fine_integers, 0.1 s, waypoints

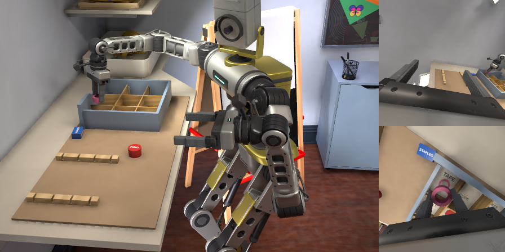R 466 -407 134, 12 4 -99, 30 -95 0, 43. L 380 377 369, 83 -55 -7, -56 -83 -1, 110. Base. Camera 688 1212 859, -31 -82 -48, -93 36 -1
46558,-40726,13425,-30784,-4717,-1917,4337,37975,37706,36897,19590,-6006,18295,11000,0,0,0

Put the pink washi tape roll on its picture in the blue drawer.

46548,-40732,10446,-30682,-4723,-2116,4304,38076,37720,36831,19588,-6005,18296,11000,-2,0,2
